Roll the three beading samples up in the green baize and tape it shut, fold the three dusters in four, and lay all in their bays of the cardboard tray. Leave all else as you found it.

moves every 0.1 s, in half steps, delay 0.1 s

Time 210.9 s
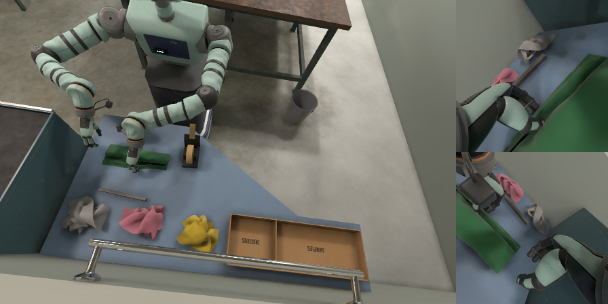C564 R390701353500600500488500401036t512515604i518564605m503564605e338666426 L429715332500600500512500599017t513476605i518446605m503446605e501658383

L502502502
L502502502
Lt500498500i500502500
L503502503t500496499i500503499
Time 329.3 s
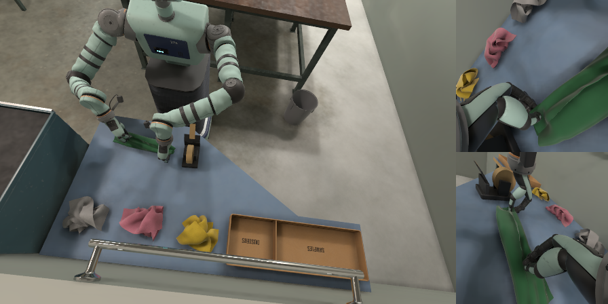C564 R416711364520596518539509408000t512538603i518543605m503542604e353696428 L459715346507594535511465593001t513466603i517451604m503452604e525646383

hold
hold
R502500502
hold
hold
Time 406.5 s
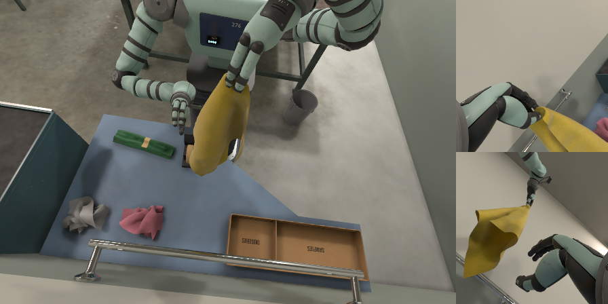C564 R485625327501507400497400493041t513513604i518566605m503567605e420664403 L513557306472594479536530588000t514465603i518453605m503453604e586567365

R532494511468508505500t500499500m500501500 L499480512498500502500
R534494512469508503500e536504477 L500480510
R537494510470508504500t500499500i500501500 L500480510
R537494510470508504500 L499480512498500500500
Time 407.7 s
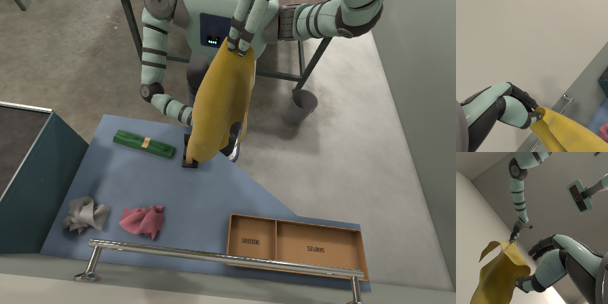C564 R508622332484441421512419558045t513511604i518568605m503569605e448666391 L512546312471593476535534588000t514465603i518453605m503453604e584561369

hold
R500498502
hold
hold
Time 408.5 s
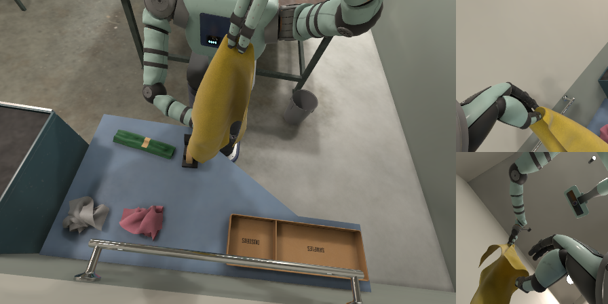C564 R509621332484438423513421560045t513511604i518568605m503569605e449665391 L512546312471592475535534587000t514465603i518453605m503453604e584561369

hold
hold
hold
hold
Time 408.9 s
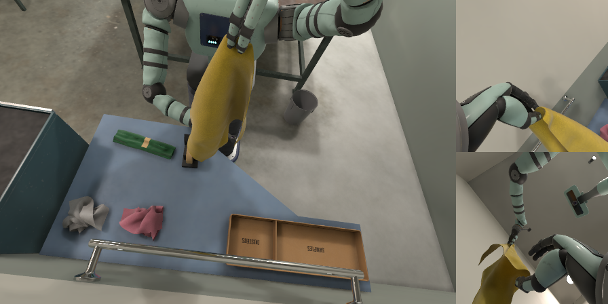C564 R509621332484438423513421560045t513511604i518568605m503569605e449665391 L512546312471592475535534587000t514465603i518453605m503453604e584561369

hold
hold
hold
hold
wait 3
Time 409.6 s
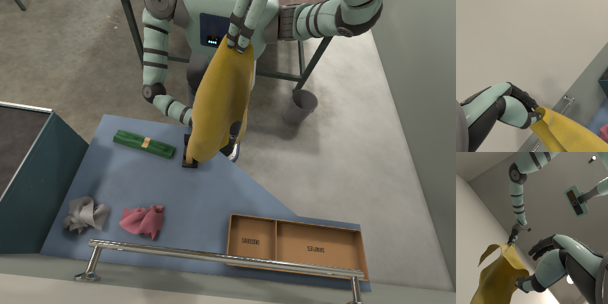C564 R509621332484438423513421560045t513511604i518568605m503569605e449665391 L512546312471592475535534587000t514465603i518453605m503453604e584561369

hold
hold
hold
R503482495497502497500i500499500m500499500
R507468485493504494500t500502500i500497500m500497500
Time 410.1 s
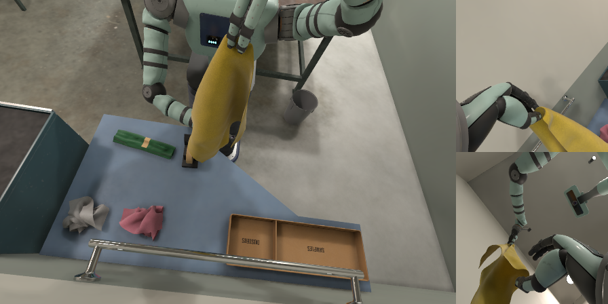C564 R509621332484438423513421560045t513511604i518568605m503569605e449665391 L512546312471592475535534587000t514465603i518453605m503453604e584561369

R511458478492508492500t500504500i500498500m500499500
R512450474490510490500t500508500i500495500m500498500
R508450473490510490500t500503500i500497500m500497500
R506456475490508490500t500503500i500497500
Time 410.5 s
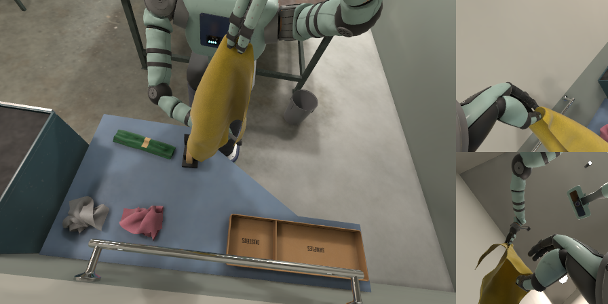C564 R511613327475435429511425565039t513515604i518566605m503567605e457661386 L512546312471592475535534587000t514465603i518453605m503453604e583561369

R503462476492506492500t500500501i500498500
R501468478495502493500t500501500
R500472482497502495500t500506499i500495499m500497499
R499474485497502495500t500501500i500499500m500499500
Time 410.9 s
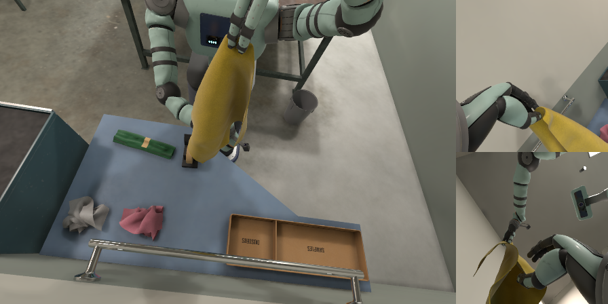C564 R512605321468432434509429569034t513517605i518562605m503564605e466655382 L512546312471592475535534587000t514465603i518453605m503453604e584561369

R496476489t500505500i500497500m500498500
R497480493t500498500i500501500
R498484498t500498500
R498488500i500501500m500499500
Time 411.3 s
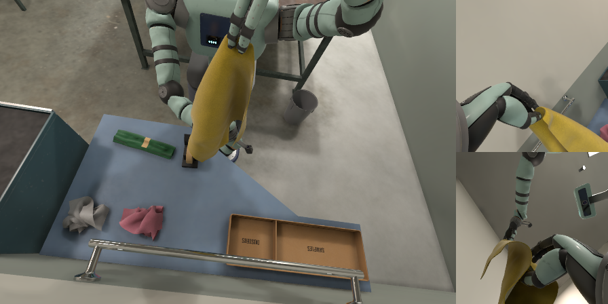C564 R512600318466432436509429570028t513521604i518560605m503562605e469651379 L512546312471592475535534587000t514465603i518453605m503453604e584561369

hold
hold
hold
hold
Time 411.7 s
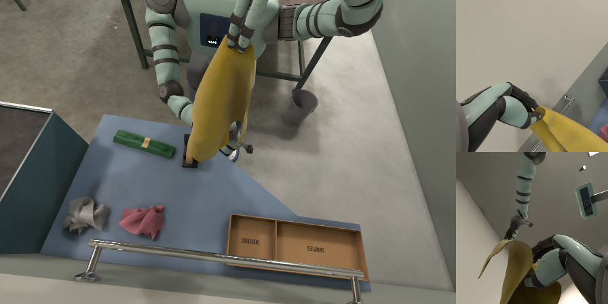C564 R512599317466432435509429570030t513518604i518561605m503561605e469651379 L512546312471592475535534587000t514465603i518453605m503453604e584561369

hold
hold
hold
hold
Rt500501500
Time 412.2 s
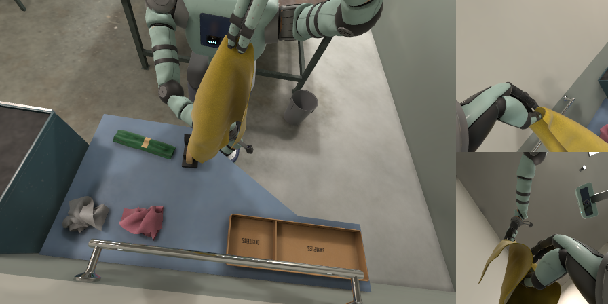C564 R512599317466432435509429570030t513518604i518561605m503561605e469651379 L512546312471592475535534587000t514465603i518453605m503453604e584561369

Rt500505500i500497500m500498500
Rt500502500i500498500m500497500
Rt500503500m500499500
Rt500507498i500496499m500497499
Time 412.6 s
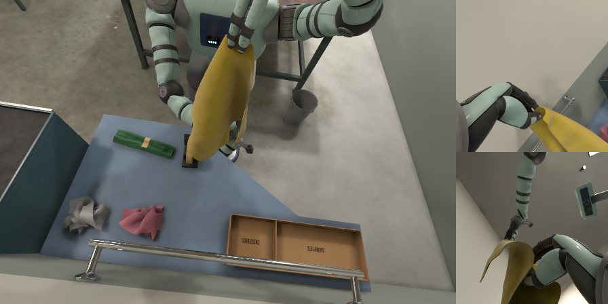C564 R512599317466432435509429570026t513521604i518559605m503559605e469651379 L512546312471592475535534587000t514465603i518453605m503453604e584561369

Rt500501500i500499500m500499500
Rt500504500i500497500m500498500
Rt500500501i500498501m500497501
Rt500502500i500499500m500499500
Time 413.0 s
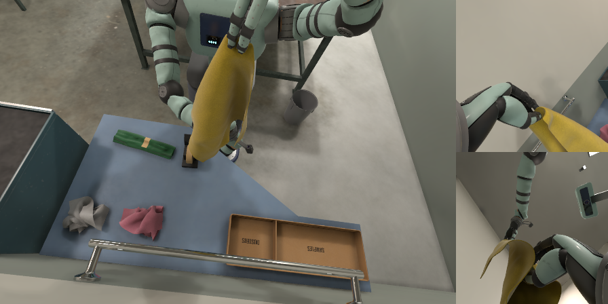C564 R512599317466432435509429570019t513525604i518556605m503557605e469651379 L512546312471592475535534587000t514465603i518453605m503453604e584561369

Rt500500501i500499500m500498500
Rt499500500
Rt500504499i500497500m500498500
Rt500502500i500498500m500498500
Rt500502500i500499500m500499500
Rt501506498i500497499m500498499
Rt500501500i500499500m500499500
Rt500504499i500497499m500498499
Rt499498502i500500501m500498501
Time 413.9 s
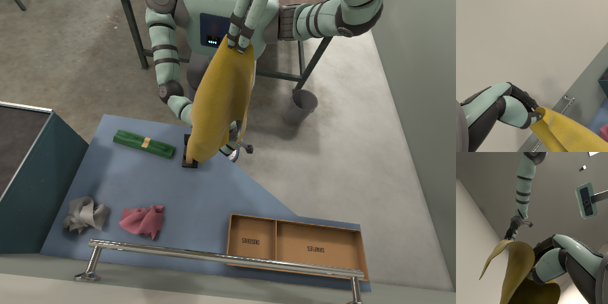C564 R512599317466432435509429570009t513530604i518551605m503552605e469651379 L512546312471592475535534587000t514465603i518453605m503453604e584561369

Rt500501501i500497501m500496501
Rt500502501m500496501
Rt500505500i500495500m500494500
Rt500505500i500494500m500494500
Rt500505500i500494500m500494500
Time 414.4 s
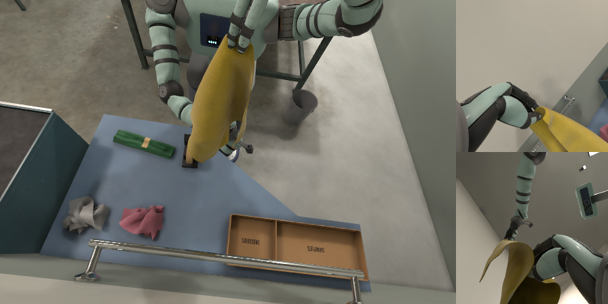C564 R512599317466432435509429570004t513532605i518548606m503547606e469651379 L512546312471592475535534587000t514465603i518453605m503453604e584561369

Rt500505500i500493499m500494500
Rt500506499i500493498m500494499
Rt500507498i500495498m500497498
Rt501513496i499492497m501495497
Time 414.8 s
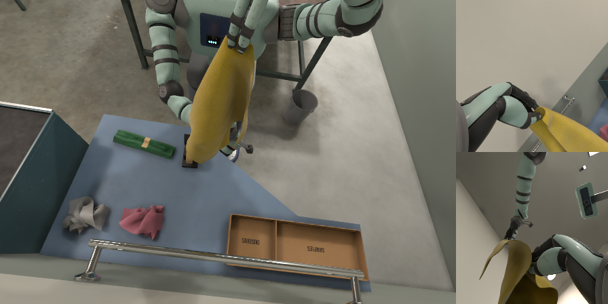C564 R512599317466432435509429570000t513534606i518543606m503542607e469651379 L512546312471592475535534587000t514465603i518453605m503453604e584561369

Rt501518494i498489496m501494497
Rt501518493i498488495m501493496
hold
hold
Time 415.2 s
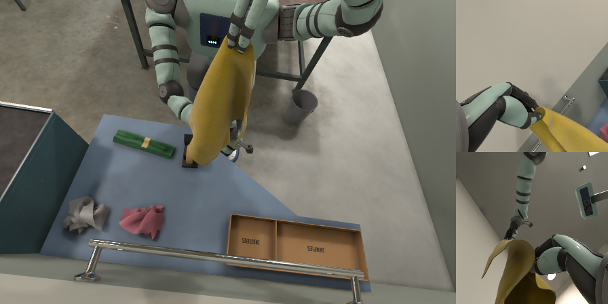C564 R512599317466432435509429570000t513535606i518543606m503542606e469651379 L512546312471592475535534587000t514465603i518453605m503453604e584561369

hold
hold
hold
hold
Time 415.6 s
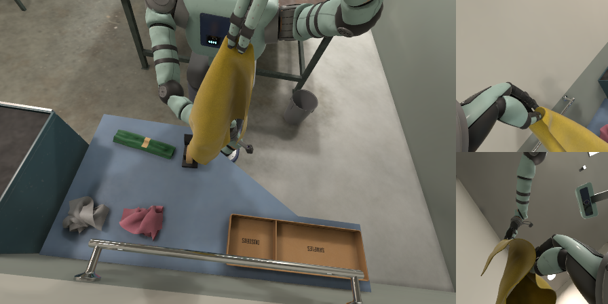C564 R512599317466432435509429570000t513535605i518543606m504542606e469651379 L512546312471592475535534587000t514465603i518453605m503453604e584561369

hold
hold
hold
hold
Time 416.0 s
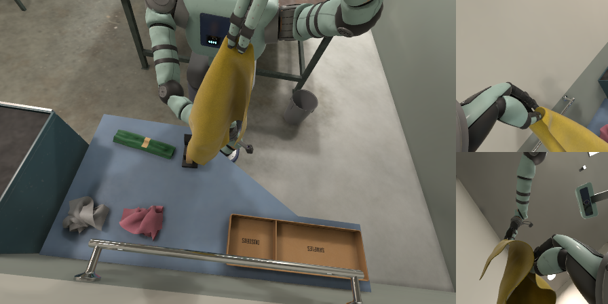C564 R512599317466432435509429570000t513535605i518543606m504542606e469651379 L512546312471592475535534587000t514465603i518453605m503453604e584561369

hold
hold
hold
hold
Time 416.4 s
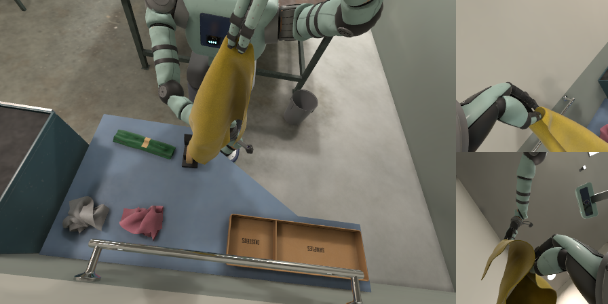C564 R512599317466432435509429570000t513535605i518543606m504542606e469651379 L512546312471592475535534587000t514465603i518453605m503453604e584561369

hold
hold
hold
R491496512506498501500 L499500504
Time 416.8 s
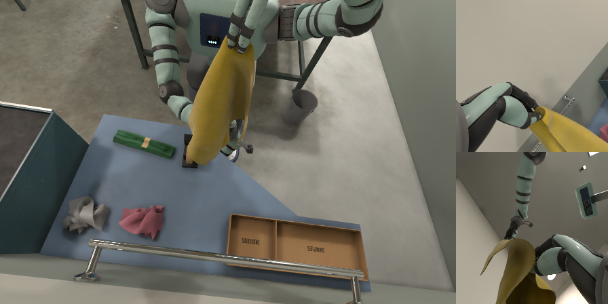C564 R512599317466432435509429570000t513535605i518543606m504542606e469651379 L512546312471592475535534587000t514465603i518453605m503453604e584561369

R483494521514494501500 L501506504502500500500
R475494527522490501500 L503510503
R470494532526490502500e433524516 L506512501502500500500
R472496535528490502500 L507516504502500500500
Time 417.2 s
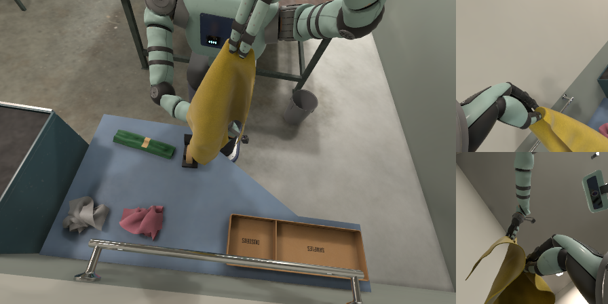C564 R508599321470441425506420560000t513535605i518543606m504542606e460655381 L513548312471593476535534588000t514465603i518453605m503453604e585562368

R472496533528488502500 L507516504502500500500
R473494531528488504500 L508518502502500500500
R474492527528490504500 L508518502504500501500
R472492523526490502500 L508518502
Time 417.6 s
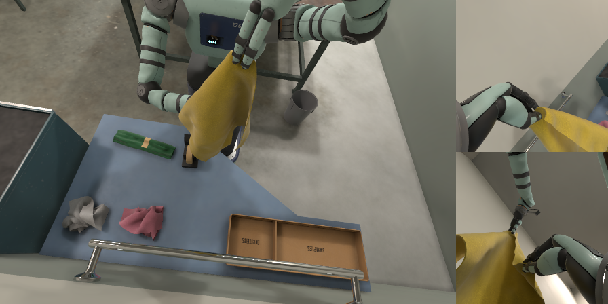C564 R502599328479460411503409541000t513535605i518543606m504542606e446660386 L515552312470593477534532588000t514465603i518453605m503453604e589564367

R473494519526490502500 L508520502502500500500
R474494515529490500500e468504515 L508520502502500500500
R475492511529488500500e473502512 L508522502504500501500
R476494507527488498500e481506512 L510524502
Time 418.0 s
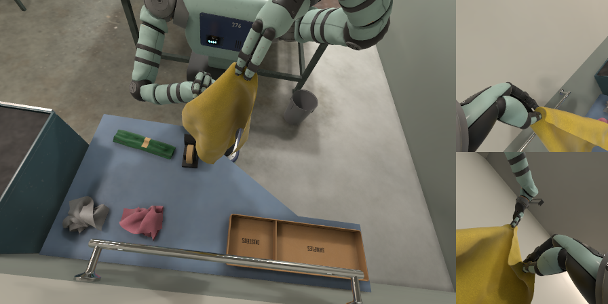C564 R497599331487480403502402520000t513535605i518543606m504542606e438662390 L516557312470593479534531589000t514465603i518453605m503453604e592567367

R476494505528490494500e488506510 L510524500503498503500
R476494505528490494500 L508524500
R474494505528488494500 L510526502504500501500
R475496503528488494500 L510528502504500501500
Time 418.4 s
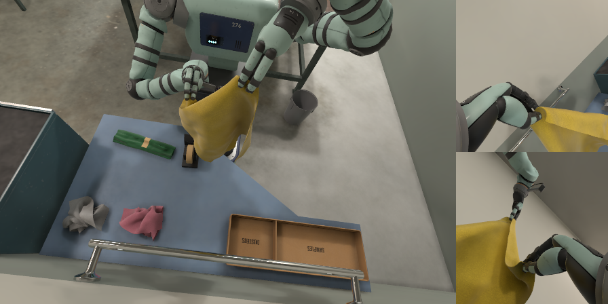C564 R492599331496502400497400498000t513535605i518543606m504542606e435663393 L519564311469593481533529590000t514465603i518453605m503453604e596570366

R477496501528488494500 L508528502504500501500
R477496501530490494500 L508530502504500501500
R477496501530490492500e497492493 L508530502504500501500
R480498500528488492500e496490491 L510532502
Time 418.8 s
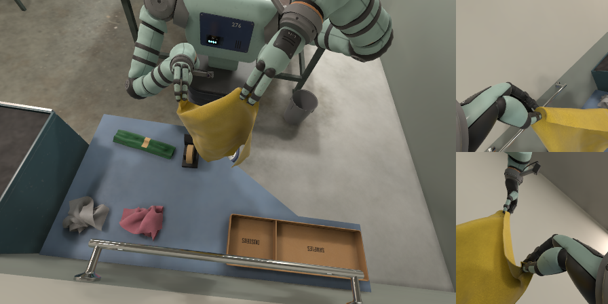C564 R487599331506525403494403475000t513535605i518543606m504542606e434663393 L520571311468593484533527591000t514465603i518453605m503453604e600574365

R480498500528488494500 L509532504504500501500
R482498498528488494500 L507532504503500503500
R484498498528488494500 L505530503503498503500
R486498497530490494500 L508530502504498501500
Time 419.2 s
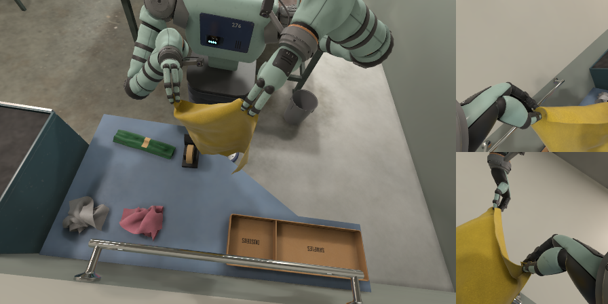C564 R483600330516544412492411454000t513536605i518543606m504542606e434661391 L522579311466593486532526591000t513465603i518453605m503453604e605578365

R488500497530490492500 L505532503504500501500
R489500495529492490500 L505532503504500501500
R489502495527494488500e516486483 L505532503504500501500
R489502493527494488500 L505532505504500501500
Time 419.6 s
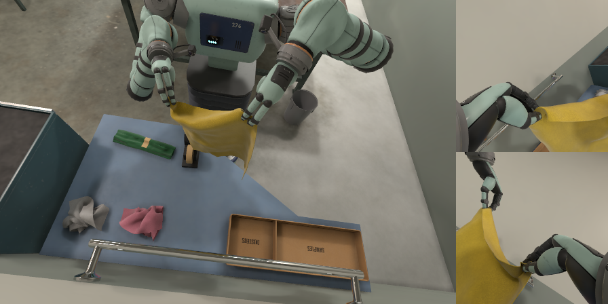C564 R480602329526561425491425435000t513536605i518543606m504542606e438658387 L524587311466593488531523592000t513465603i518453605m503453604e608582365

R490504492527494488500 L505532507504498501500
R490506492528494486500 L505532507
R488508489530494486500 L505532507503500503500
R489508487529494488500 L505532507
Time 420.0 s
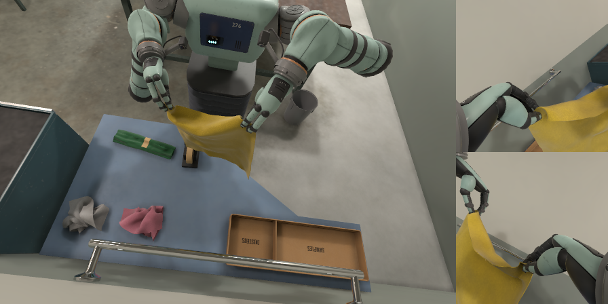C564 R478604327537572442487442420000t513536605i518543606m504542606e441655384 L525595312465593490530521593000t513465603i518453605m503453604e611586366

R490510488527496488500 L505532507504500501500
R491510486527496488500 L504534509504498501500
R491512486527494488500 L502534509503498503500
R491512486527494488500 L502534509
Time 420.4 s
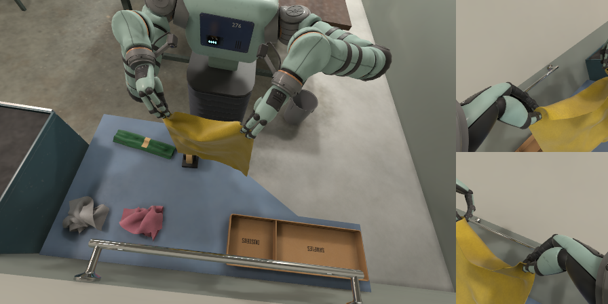C564 R477607324546579460486462408000t513536605i518543606m504542606e442651381 L526603313463593492529519594000t513465603i518453605m503453604e614590366

R493512484527494488500 L502532509504500501500
R494510488521496490500 L502524509
R497504493514498493500 L501516506502500500500
R498500498 L499506504
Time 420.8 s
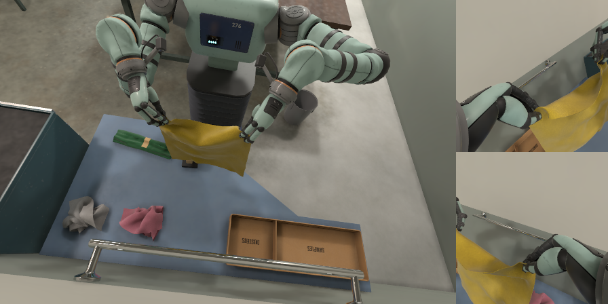C564 R476610321555581477488480403000t513536605i518543606m504542606e440648379 L526610314463593494529517594000t513465603i518453605m503453604e616593367

hold
R499498504500500500500
L499496504
hold
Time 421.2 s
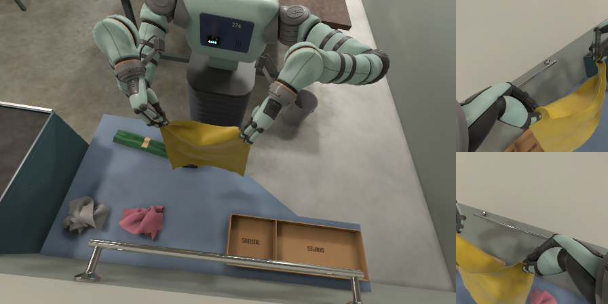C564 R476611321555580479488482402000t513536605i518543606m504542606e439647379 L526610315462592495529517594000t513465603i518453605m503453604e616594367

hold
hold
hold
hold
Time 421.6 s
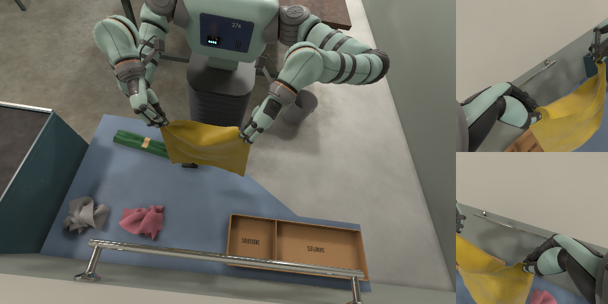C564 R476611321555580479488482402000t513536605i518543606m504542606e439647379 L526610315462592495529517594000t513465603i518453605m503453604e616594367

hold
hold
hold
hold
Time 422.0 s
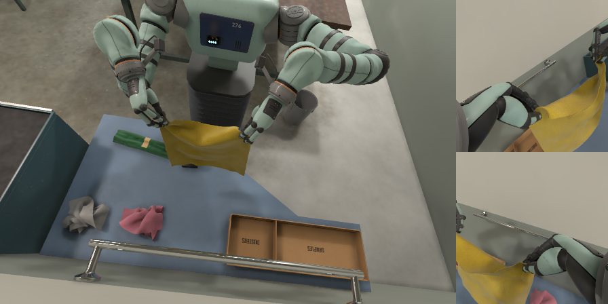C564 R476611321555580479488482402000t513536605i518543606m504542606e439647379 L526610315462592495529517594000t513465603i518453605m503453604e616594367

hold
hold
hold
hold
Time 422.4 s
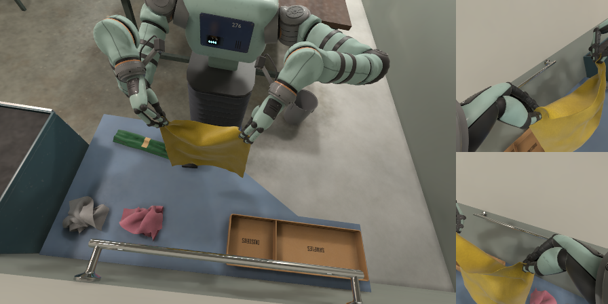C564 R476611321555580479488482402000t513536605i518543606m504542606e439647379 L526610315462592495529517594000t513465603i518453605m503453604e616594367

hold
hold
hold
hold
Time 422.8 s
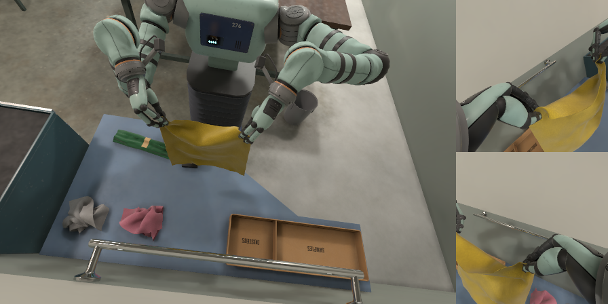C564 R476611321555580479488482402000t513536605i518543606m504542606e439647379 L526610315462592495529517594000t513465603i518453605m503453604e616594367

hold
hold
hold
R497496505502500500500 L501500506
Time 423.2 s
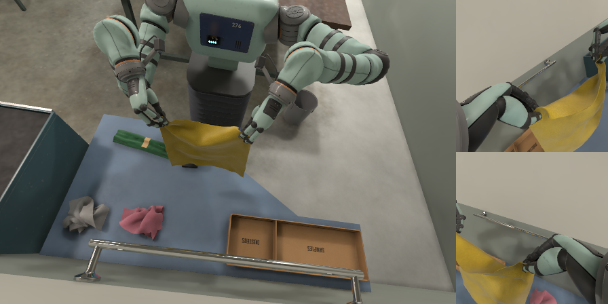C564 R476611321555580479488482402000t513536605i518543606m504542606e439647379 L526610315462592495529517594000t513465603i518453605m503453604e616594367

R494494509503500503500e497494497 L500500508502500498500
R489494512505500503500e491490496 L500502510507500497500
R487492513507500504500e480486498 L501502513507500497500
R484492515507500504500e469480499 L501502515507500497500
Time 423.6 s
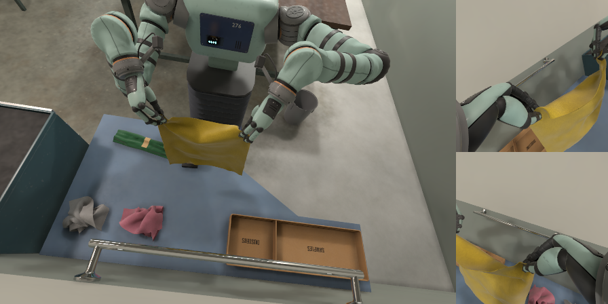C564 R474610322554582481488486402000t513536605i518543606m504542606e438646379 L527612316463593498529514595000t513465603i518453605m503453604e616593367

R486492515507502504500e462478504 L501502515507500497500
R489494512508502502500e466480505 L499502512504500499500
R492494508e474484505 L500500508504500499500
R497496505502500500500e487494501 L501500506
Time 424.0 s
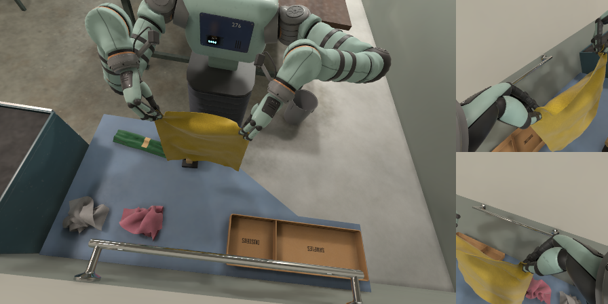C564 R471609325552584485487491401000t513536605i518543606m504542606e430641379 L527612319465593501529509595000t513465603i518453605m503453604e617592367

R499496504
hold
hold
hold
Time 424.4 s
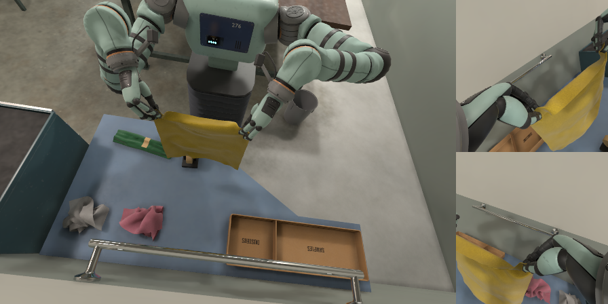C564 R471609325552584486487491401000t513536605i518543606m504542606e428640380 L527613319465594503529508595000t513465603i518453605m503453604e616592367

hold
R500504502e474496506 L500504502
R500518500e439488515 L500518500e501518496
R498532500e427490516 L500532500e502532492
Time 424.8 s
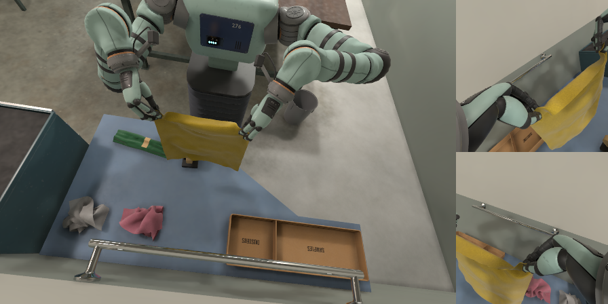C564 R471611325552584486487491401000t513536605i518543606m504542606e425640380 L527614319465594503529508595000t513465603i518453605m503453604e616593367

R498540500e431498515 L498542500e501544488
R498550500e437502517 L498550500e501552486
R498546502e450506511 L500546500e503550486
R499540504502498498500e462510506 L502542502502500500500e501548486
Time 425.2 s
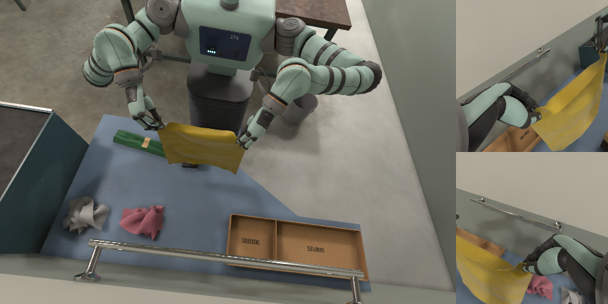C564 R471622324551585486487491401000t513536605i518543606m504542606e410639384 L526625318465594503529508595000t513465603i518453605m503453604e617602365

R501536504e471512502 L502538502e501546486
R502536502500500500500e475514501 L502536502e501542488
R502534502e478514499 L499532504e501540488
R499532504e478514499 L499532504e501542486
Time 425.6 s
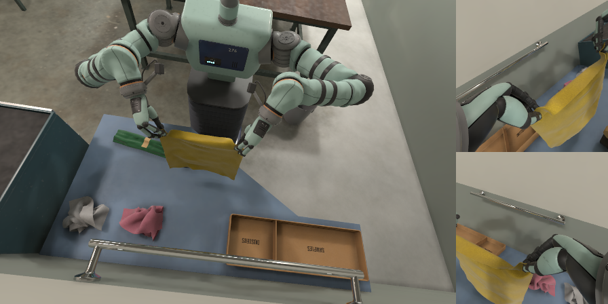C564 R471631324552585487487492401000t513536605i518543606m504542606e402642385 L527635318465594503529507595000t513465603i518453605m503453604e618612362

R499536504e478516499 L502538502e501546486
R500538502e480516500 L502538502e502548484
R500534502e482516500 L502536502e502546484
R501532504e484512500 L501532504e501542486
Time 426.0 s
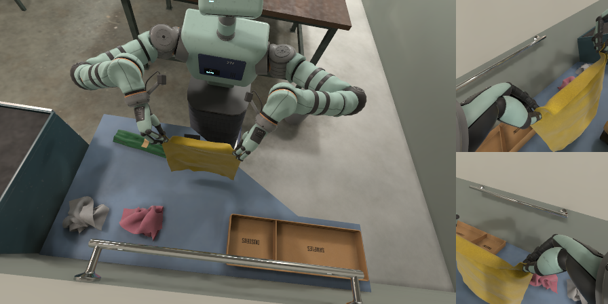C564 R471641324552585487487492401000t513536605i518543606m504542606e397645386 L527644318465594503529507596000t513465603i518453605m503453604e619622360

R501530506e484510500 L501528506e501540486
R501524506e486508499 L501524506498500500500e500540484
R501512506498500500500e490502500 L501514504e499532485
R501498506e493492505 L501500504
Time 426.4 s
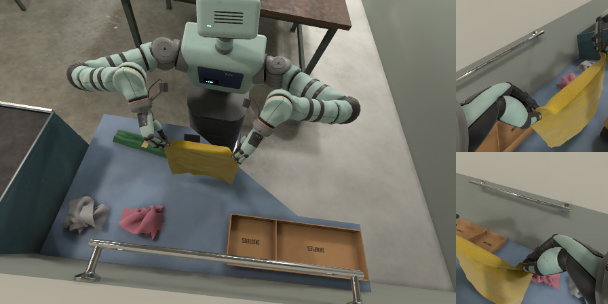C564 R471647325552585486487492401000t513536605i518543606m504542606e393646386 L527651319465594503529508595000t513465603i518453605m503453604e619631357

Re497492503 L501492506
hold
hold
hold
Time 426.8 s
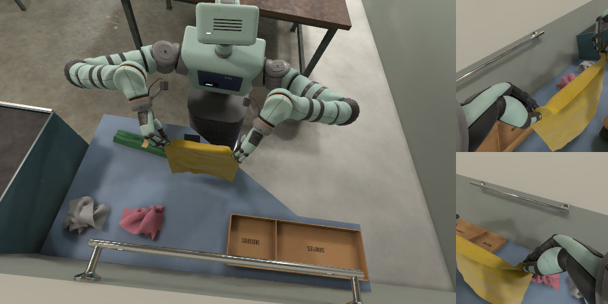C564 R471647326552584486487491401000t513536605i518543606m504542606e392644387 L527650319465594502529508595000t513465603i518453605m503453604e619632356

hold
R500498500
hold
hold
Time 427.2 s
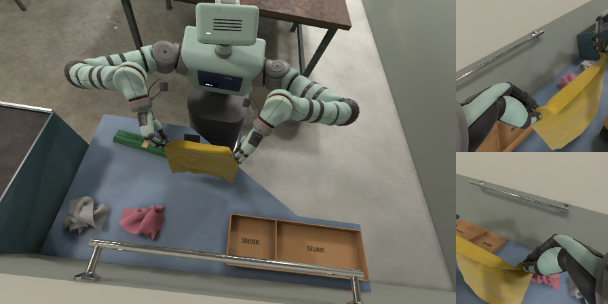C564 R471647325552584486487491401000t513536605i518543606m504542606e392644387 L527650319465594503529508595000t513465603i518453605m503453604e619632356

hold
hold
R502498502
hold
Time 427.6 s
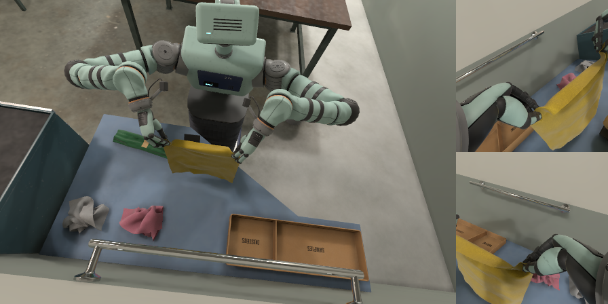C564 R471647325552584486487491401000t513536605i518543606m504542606e392644387 L527650319465594503529508595000t513465603i518453605m503453604e619632356

hold
hold
R501510504500500502500 L499512504498500500500
R501526506 L501526504
R501536506501498504500 L501536504
